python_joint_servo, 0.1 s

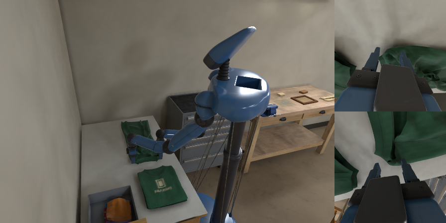R joints -33 10 90 -5 -100 -2, 437 -2 36, 4 -7 -100, 57 -82 8, 60. L joints -8 30 60 3 -87 42, 618 130 36, 4 -6 -100, 57 -82 8, 57. Torso joints 748. Base. Camera -74 1300 1206, 29 -83 -48, -94 -35 3
right.servo_j([-0.583, 0.168, 1.577, -0.080, -1.748, -0.037])
right.gripper.move(0.060)
left.servo_j([-0.134, 0.528, 1.040, 0.057, -1.515, 0.740])
left.gripper.move(0.057)
torso.move(0.748)
base.move(0.000, 0.000, 0.000)

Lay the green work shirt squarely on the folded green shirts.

right.servo_j([-0.583, 0.163, 1.534, -0.079, -1.698, -0.032])
left.servo_j([-0.134, 0.536, 0.978, 0.058, -1.458, 0.737])
